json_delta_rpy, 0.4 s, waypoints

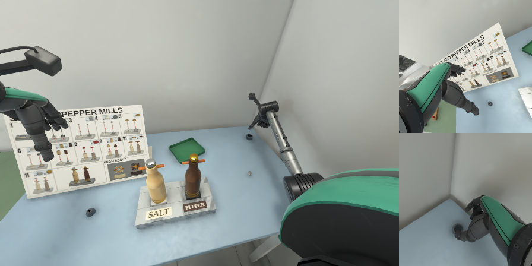R 529 -650 93, 36 3 -93, 11 -99 1, 41, tips 15 8 125, 15 85 125, 6 43 75, -10 40 66, -21 39 60. L 489 127 297, 1 0 -100, -100 0 -1, 96, tips 15 12 123, 21 -106 124, 4 -106 125, -13 -107 122, -28 -104 102. Base. Head -29 31. Camera 127 -43 507, 69 -41 -60, -47 -88 5

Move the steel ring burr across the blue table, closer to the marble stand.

{"right": {"position": {"x": -4.9, "y": -13.3, "z": -36.0}, "rotation": {"roll": 0.2, "pitch": -0.3, "yaw": -2.8}, "thumb": {"thumb_x": -0.2, "thumb_y": -0.7, "thumb_z": -0.1}, "index": {"index_x": -0.1, "index_y": -0.3, "index_z": 0.1}, "little": {"little_x": 0.5, "little_y": -0.6, "little_z": 0.3}}, "left": {"position": {"x": 0.4, "y": 1.0, "z": -0.9}, "rotation": {"roll": 0.2, "pitch": 0.4, "yaw": 0.0}}, "base": {"forward": 0.3, "left": 0.2, "turn_left": 0.0}}
